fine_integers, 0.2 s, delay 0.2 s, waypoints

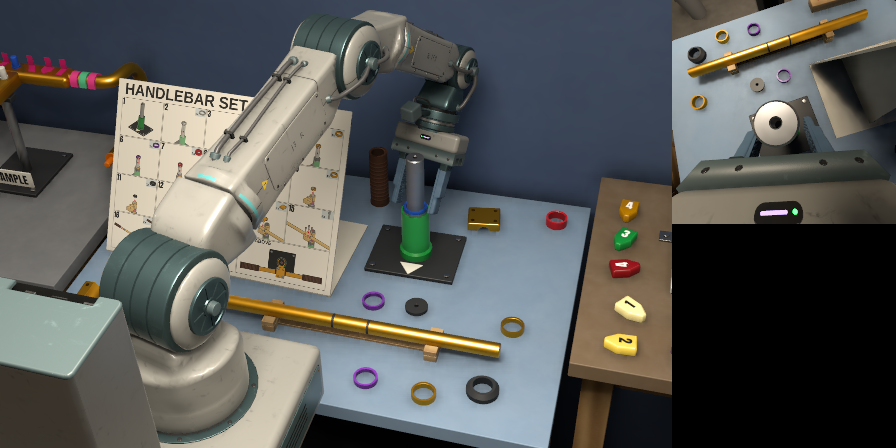R 603 -136 896, -51 13 -85, 24 97 0, 56. Base. Camera -603 -460 1860, 73 28 -63, 31 -95 -6
60254,-13578,89575,-3160,-25690,-861,5553,0,0,0

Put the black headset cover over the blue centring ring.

60254,-13578,93575,-3166,-25708,-834,5553,-18,0,2
